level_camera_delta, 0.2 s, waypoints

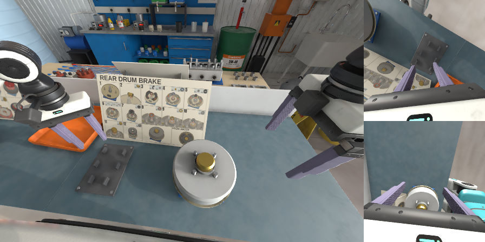R 258 275 165, -1 100 0, -13 0 -99, 128. L -308 349 236, 1 100 1, -87 1 -49, 60. Base. Head 6 47. Camera 537, 0 73 68, 100 0 0

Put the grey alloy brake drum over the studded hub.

R521508499499500499500 L500499500500501500500 E503498
